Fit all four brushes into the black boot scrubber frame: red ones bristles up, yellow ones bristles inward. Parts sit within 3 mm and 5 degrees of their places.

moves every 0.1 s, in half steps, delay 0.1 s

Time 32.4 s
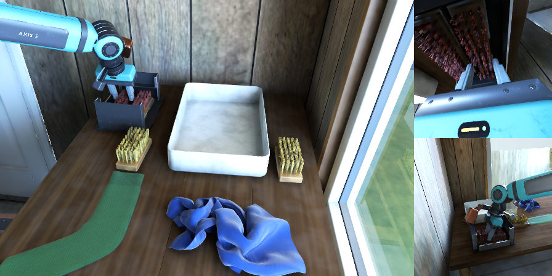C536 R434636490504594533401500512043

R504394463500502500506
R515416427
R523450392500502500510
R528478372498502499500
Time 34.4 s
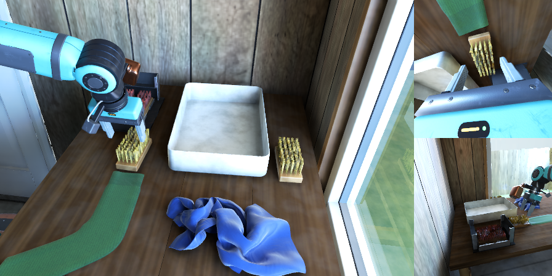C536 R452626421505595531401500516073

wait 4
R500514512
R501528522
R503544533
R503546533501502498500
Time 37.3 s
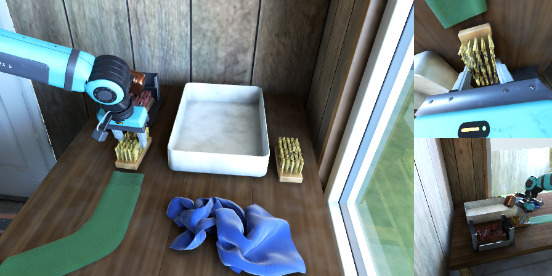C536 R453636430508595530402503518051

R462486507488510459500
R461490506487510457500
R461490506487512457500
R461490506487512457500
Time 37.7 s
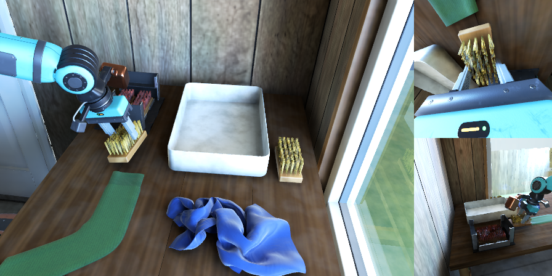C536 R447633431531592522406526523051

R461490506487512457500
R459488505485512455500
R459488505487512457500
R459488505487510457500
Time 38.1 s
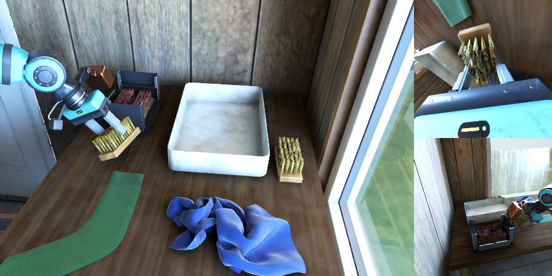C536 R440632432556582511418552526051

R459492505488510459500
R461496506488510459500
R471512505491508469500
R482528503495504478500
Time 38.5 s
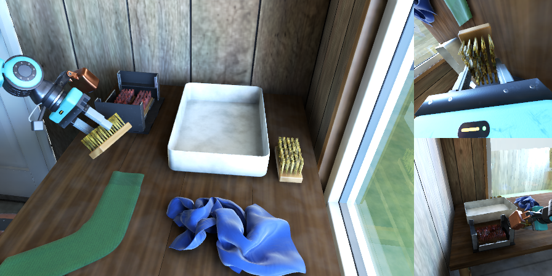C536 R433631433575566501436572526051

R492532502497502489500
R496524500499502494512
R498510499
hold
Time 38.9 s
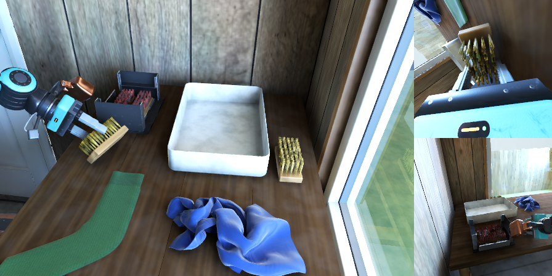C536 R431636433581558498444579526057

hold
R497498501
R478494510501500503500
R459488517501500506500
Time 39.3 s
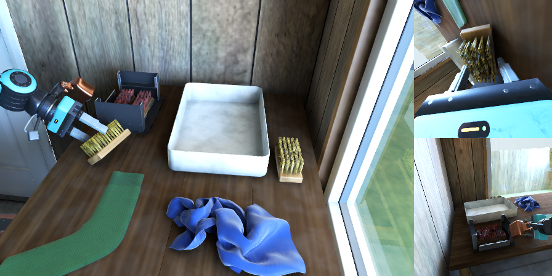C536 R430636433581558497445579526063

R456484510507500516503
R468482499514500527505
R482482487517500537500
R489482484518500542500
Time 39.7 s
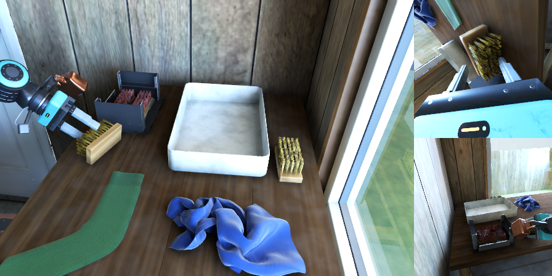C536 R424634434575566500436571530068

R493482481520500543500
R494480482520500543504
R494480482520500543500
R494480482520500543500
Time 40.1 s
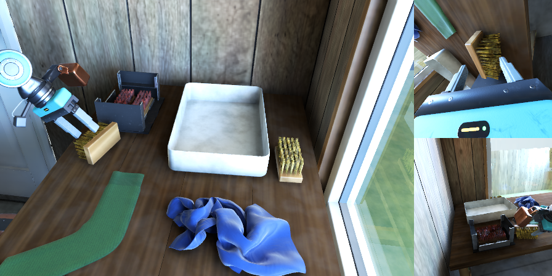C536 R423631431555583509421549537072

R493480481520500543500
R492478483521500542503
R493478484518500539500
R495480485517500534500
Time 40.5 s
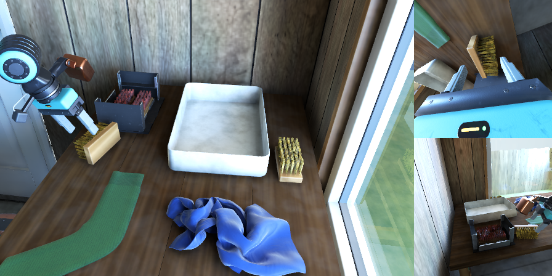C536 R421627428532592520411522541075

R497486489510500525500
R497494493
hold
hold
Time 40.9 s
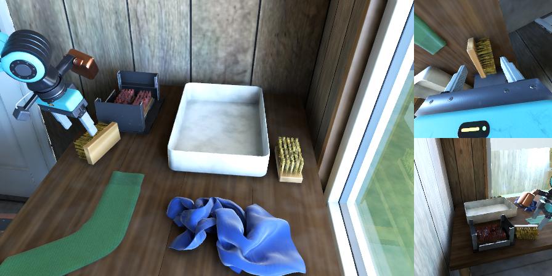C536 R421625427519595526409507542075

hold
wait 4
R510520511500494500500
R518540523500490500500
R524556534500490500500
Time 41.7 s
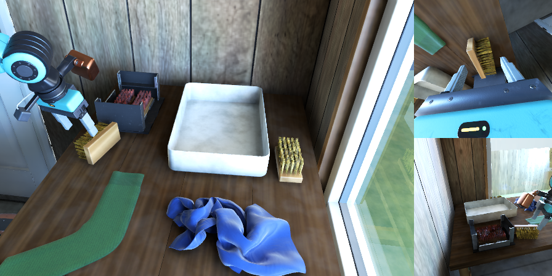C536 R422627427519595526409507540075

R520552532
R512536522
R504518512
hold
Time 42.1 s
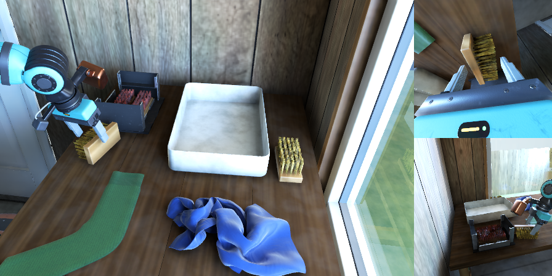C536 R425636433518595526407507537075

hold
R500498500
R500498500500500500460
R500498500500500500460
R498498499500500500460
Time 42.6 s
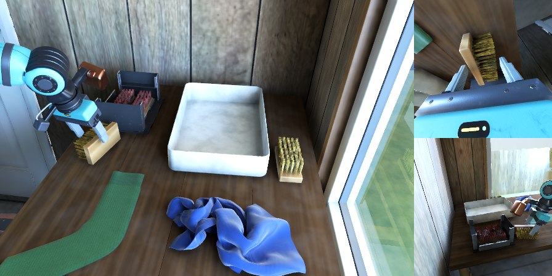C536 R425636433518595526407507537061

R498498499500500500490
R498498499500500500490
R498498499500500500490
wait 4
R498468499
R498434499
R500396500
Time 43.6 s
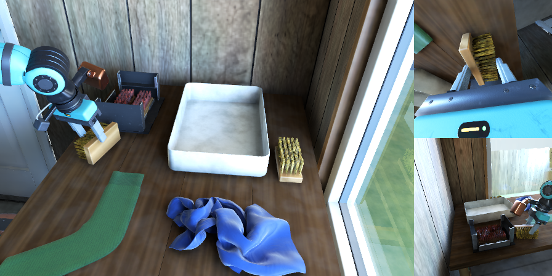C536 R425635433518595526407507537057

R499374502502504501500
R502364508502510501500
R505364515502518501500
R508382524501530503500
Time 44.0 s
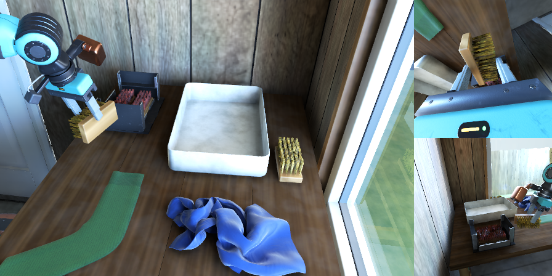C536 R425616434518595526408507539057

R512406533501540503500
R514440537501546503500
R515468540502546501500
R513490539503546502500
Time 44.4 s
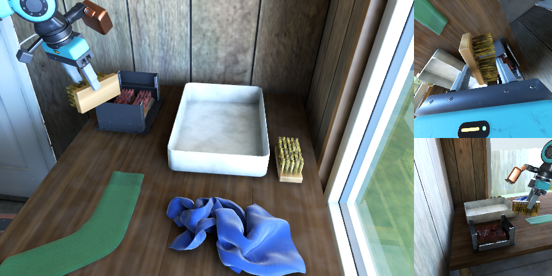C536 R427598439522595522419505558057

R513502539503546502500
R513508539502546504500
R513512539501548503500
R513512539501548503500
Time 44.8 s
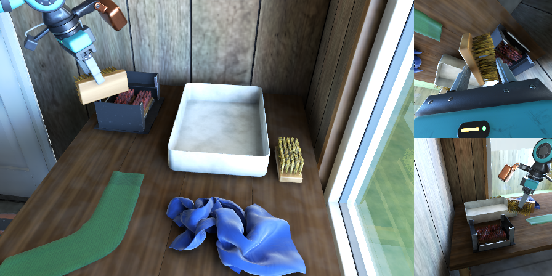C536 R430598446525595516438503579057

R512510538502546501500
R512510538503546502500
R512512538502546504500
R511512540502546504500
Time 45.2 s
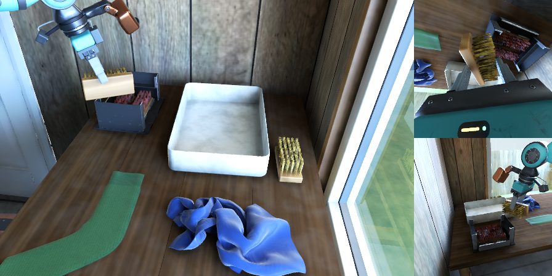C536 R433600453527596509463501593057

R511512540501546503500
R511510540501546503500
R510510537501544503500
R510516530501538503500
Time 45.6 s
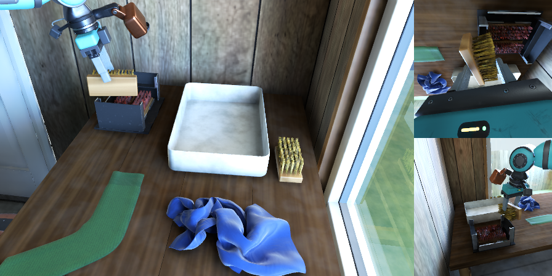C536 R435603460527596502491500600057

R505520522502528501500
R503518511502516501500
R500512504500508500500
hold
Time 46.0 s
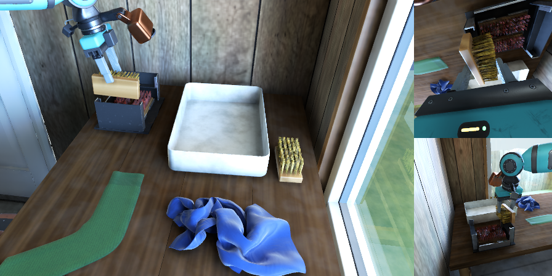C536 R436606465526597498510499599057

R498502499
R498500499
hold
hold
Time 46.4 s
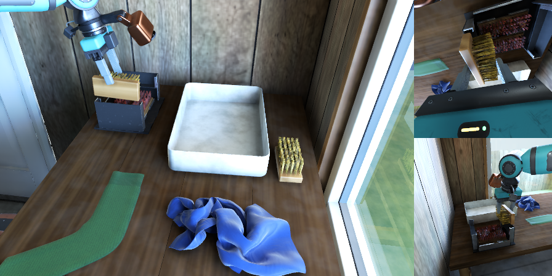C536 R436607465526597497511500599057

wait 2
R497506501
R497514501500502500500
R499518502
R500514500
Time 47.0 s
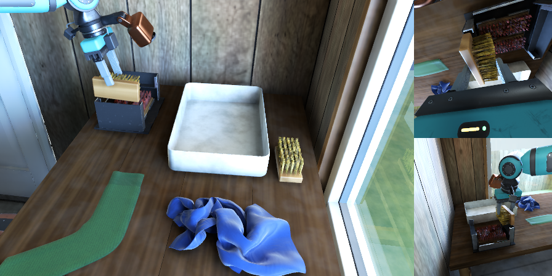C536 R436609465525597497512500599057

R503508499
R504504498
R504504498501500498500
R499506497500500496500
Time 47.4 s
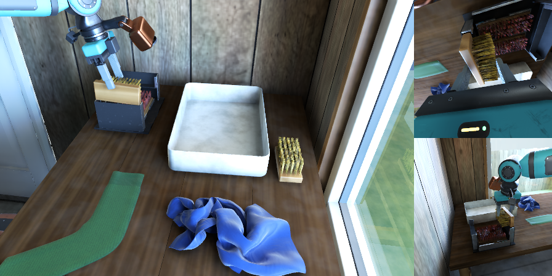C536 R437611465525597497512500599057

R497512498499500490500
R494516499499500487500
R496522500
R496526500
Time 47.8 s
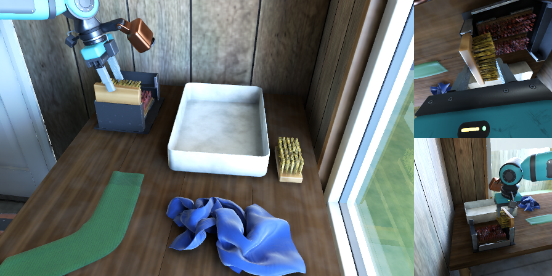C536 R437613465530595497512500599057

R496532500
R496532500
R498526499
R498520499
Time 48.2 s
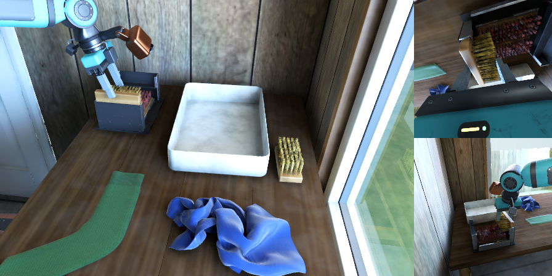C536 R436619465531595496512500599057

hold
hold
hold
hold
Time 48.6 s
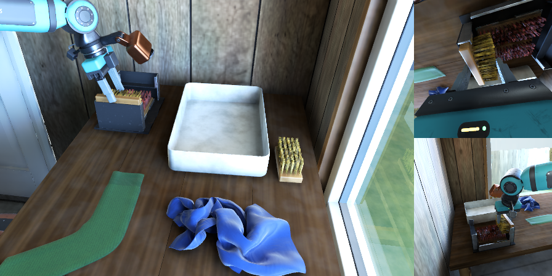C536 R436621465531595496512500599057

R498500499500500500514
hold
hold
hold
R497482498
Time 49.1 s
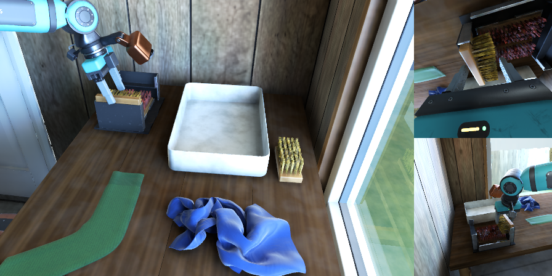C536 R436622465531595496512500599071

R496452500
R515440491502492501500
R555450473503476499500
R593476457501464498500
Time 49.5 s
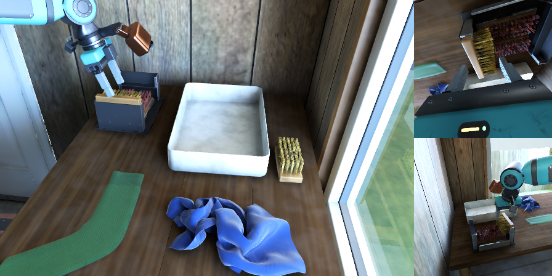C536 R437615464531595497510499600071

R617494446501456498500
R623504443501454498500
R624508441501454498500
R623510443502454497500
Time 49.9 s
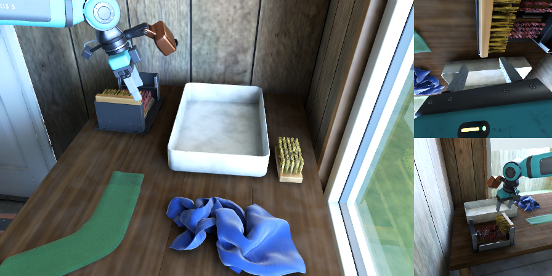C536 R457614456531595507484498599071

R623508443500454496500
R621510441502452497500
R621508441502452497500
R620508443502452497500
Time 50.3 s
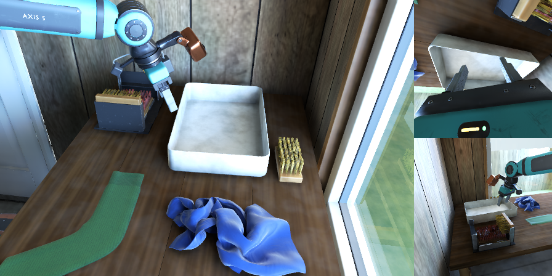C536 R479616446529594516456498590071

R620508443500454496500
R620508443499454497500
R620508443501454498500
R620508443501454498500
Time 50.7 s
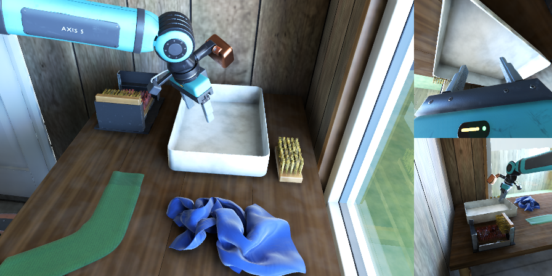C536 R501617436524594524433498574071

R619510442502454497500
R617508441502454497503
R619508442502452497500
R618508444501452498500
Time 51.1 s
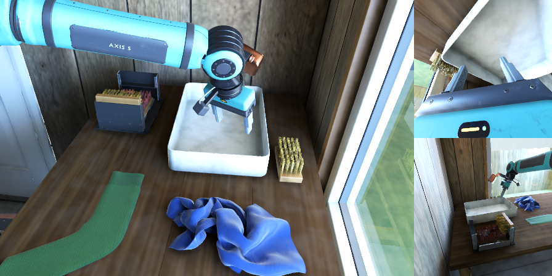C536 R522619426517593532414498552074

R618508444501454498500
R615508444501454498500
R614508446501456498500
R600514457501460498500
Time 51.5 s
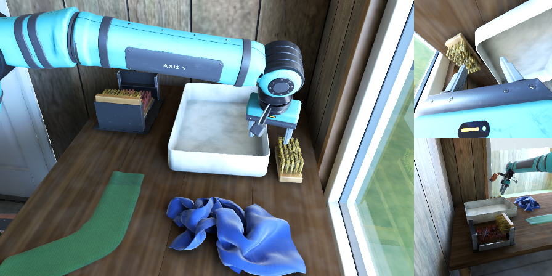C536 R543621416508593536403499525074

R579522476501470498500
R546524494499480497500
R521516504
R504506505
